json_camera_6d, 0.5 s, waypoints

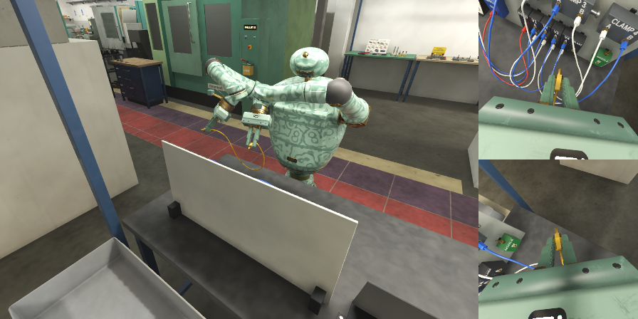R -141 -142 1054, -64 68 36, -6 -51 86, 15. L 48 -64 934, -24 96 -12, -92 -19 33, 15. Base. Camera 701, -1 -86 -52
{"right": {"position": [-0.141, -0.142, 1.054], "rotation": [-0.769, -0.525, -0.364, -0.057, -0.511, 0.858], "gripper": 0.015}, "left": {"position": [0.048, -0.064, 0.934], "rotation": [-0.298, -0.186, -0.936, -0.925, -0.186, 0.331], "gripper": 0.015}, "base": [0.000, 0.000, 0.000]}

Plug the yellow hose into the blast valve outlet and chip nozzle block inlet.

{"right": {"position": [-0.142, -0.140, 1.052], "rotation": [-0.769, -0.522, -0.369, -0.065, -0.511, 0.857], "gripper": 0.000}, "left": {"position": [0.045, -0.053, 0.935], "rotation": [-0.310, -0.188, -0.932, -0.918, -0.195, 0.345], "gripper": 0.000}, "base": [0.000, 0.000, 0.000]}
